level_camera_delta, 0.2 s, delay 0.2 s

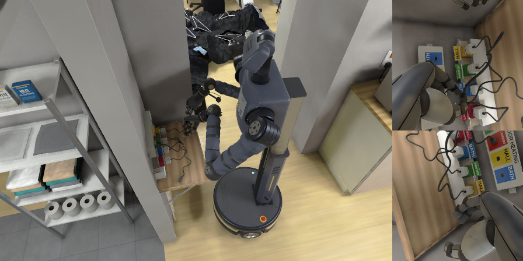R -97 1220 1151, -26 93 26, -69 0 -72, 42, tips 15 18 124, 24 76 126, 6 75 125, -10 40 66, -21 39 60. L -121 1166 934, -45 77 -45, 71 -1 -71, 4, tips 14 -35 124, 15 -62 126, 7 -45 62, -10 -43 56, -22 -42 51. Base. Camera 1385, -5 78 63, 100 6 0

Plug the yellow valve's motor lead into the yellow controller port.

R500500500t501500500i500500500m500499500r500500500l500500500 L435477535499535499496t502481493i503519493m500500500r500500500l501500501 B500500500
